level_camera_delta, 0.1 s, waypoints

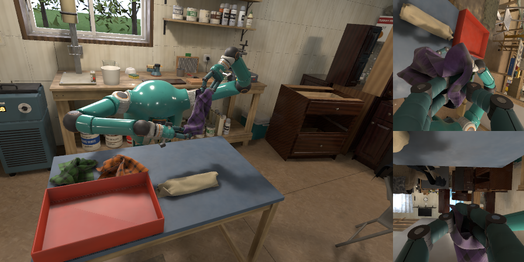R 17 505 931, 89 25 39, -42 8 91, 0, tips 0 -5 146, 12 3 147, -12 6 148. L 70 299 997, -51 70 -50, -56 -71 -43, 0, tips 0 9 146, 12 -4 148, -12 -4 147. Base. Camera 689, 5 46 89, 99 -11 0

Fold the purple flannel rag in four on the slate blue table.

R492492498494501506500t500524486i500483491m500480490 L505506501504496505500t500479488i500518491m500515493 B500500500
